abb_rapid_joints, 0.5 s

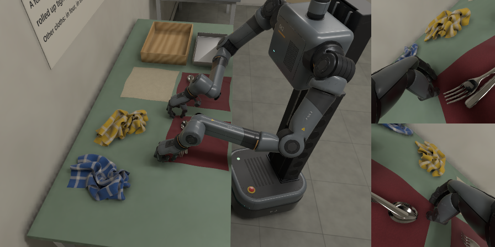R joints 33 27 -59 98 5 -86 86, 565 -56 16, 0 1 -100, 94 -35 0, 23, tips 17 27 123, 25 66 124, 6 65 124, -13 40 67. L joints 25 26 -25 87 28 -61 10, 652 184 17, 0 0 -100, -94 34 0, 22, tips 17 -28 123, 25 -66 124, 6 -66 124, -13 -40 67. Torso joints 667. Base. Camera 729 864 963, -15 -66 -73, -98 21 1
T_ROB_R: MoveAbsJ [32.8,26.8,-59.1,97.5,4.6,-86.4,86.1], vmax, fine, tool0;
T_ROB_R: g_MoveTo 22.6;
T_ROB_R: Set_thumb [16.7,26.7,123.3];
T_ROB_R: Set_index [25.3,66.4,124.4];
T_ROB_R: Set_middle [5.6,65.3,124.4];
T_ROB_R: Set_ring [-13.1,39.9,66.9];
T_ROB_L: MoveAbsJ [24.5,26.1,-25.0,86.9,28.1,-61.1,9.5], vmax, fine, tool0;
T_ROB_L: g_MoveTo 21.8;
T_ROB_L: Set_thumb [16.6,-28.1,123.4];
T_ROB_L: Set_index [25.3,-66.3,124.4];
T_ROB_L: Set_middle [5.6,-66.4,124.1];
T_ROB_L: Set_ring [-13.1,-40.5,67.0];
Set_torso [667.2];
Set_base [0.0,0.0,0.0];

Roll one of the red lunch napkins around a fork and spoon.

T_ROB_R: MoveAbsJ [32.2,26.7,-59.5,98.2,4.0,-86.9,86.5], vmax, fine, tool0;
T_ROB_R: g_MoveTo 8.8;
T_ROB_R: Set_thumb [16.7,32.1,123.2];
T_ROB_R: Set_index [24.9,58.9,124.5];
T_ROB_R: Set_middle [5.6,56.0,124.3];
T_ROB_R: Set_ring [-13.1,40.5,66.8];
T_ROB_L: MoveAbsJ [23.3,26.4,-24.9,88.2,27.9,-61.0,9.6], vmax, fine, tool0;
T_ROB_L: g_MoveTo 8.9;
T_ROB_L: Set_thumb [16.4,-34.2,123.3];
T_ROB_L: Set_index [24.9,-58.9,124.4];
T_ROB_L: Set_middle [5.6,-58.8,124.2];
T_ROB_L: Set_ring [-13.1,-40.0,66.8];
